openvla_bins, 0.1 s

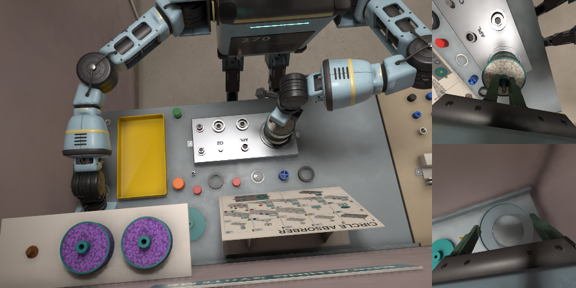R -342 280 998, 2 83 56, -100 0 3, 105. L 211 -75 1042, 4 31 95, 58 -78 23, 20. Base. Camera 1133, -2 -31 -95

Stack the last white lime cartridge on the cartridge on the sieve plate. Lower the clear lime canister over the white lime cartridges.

128 128 128 128 128 128 232 128 129 131 128 128 128 30 128 128 128
